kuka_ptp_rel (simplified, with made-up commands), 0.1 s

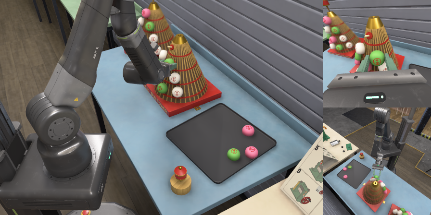R joints -40 44 115 153 49 10, 361 430 204, 44 82 -37, 88 -47 0, 44. Torso joints 506. Base. Camera 434 -615 864, -8 76 -65, 100 6 -6

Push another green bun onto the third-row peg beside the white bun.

PTP_REL {A1 -0.27, A2 0.49, A3 -0.75, A4 0.23, A5 -0.28, A6 0.04}
GRIP(34.4)
